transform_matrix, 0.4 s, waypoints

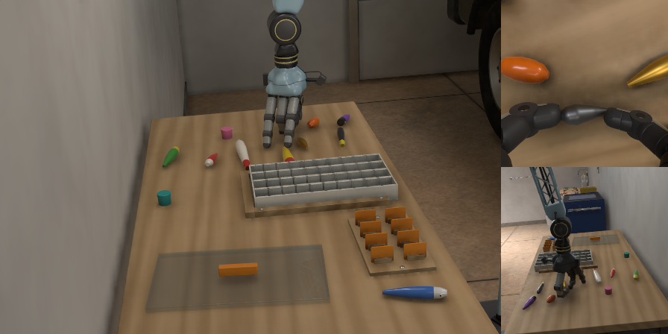R 398 -506 17, -2 -1 -100, 72 69 -2, 45, tips 0 -37 159, 30 121 159, 0 31 160, -30 109 169. Camera 1320 1208 723, -39 -84 -38, -89 45 -7
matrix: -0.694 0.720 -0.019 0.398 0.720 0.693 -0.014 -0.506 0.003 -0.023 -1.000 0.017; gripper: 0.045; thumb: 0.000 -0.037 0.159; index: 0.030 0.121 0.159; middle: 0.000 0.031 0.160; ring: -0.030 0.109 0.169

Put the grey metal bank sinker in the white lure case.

matrix: -0.844 0.536 -0.004 0.419 0.536 0.844 0.003 -0.465 0.005 0.000 -1.000 0.081; gripper: 0.030; thumb: 0.000 -0.035 0.159; index: 0.030 0.112 0.167; middle: 0.000 0.027 0.159
